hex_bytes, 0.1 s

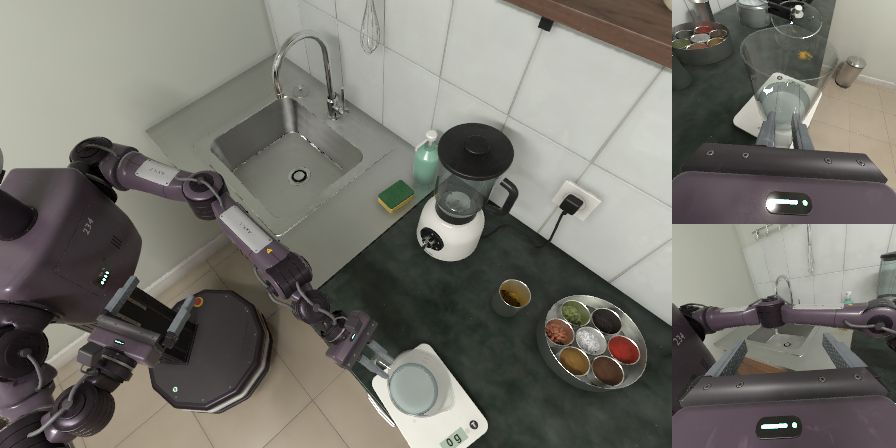R -389 623 243, 28 13 95, 95 11 -30, 110. L 25 824 140, 70 54 -47, -56 0 -83, 22. Camera 1850, -8 85 51, 100 10 0

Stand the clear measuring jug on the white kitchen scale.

8008008008008008000007DC7DA834800800800FDC
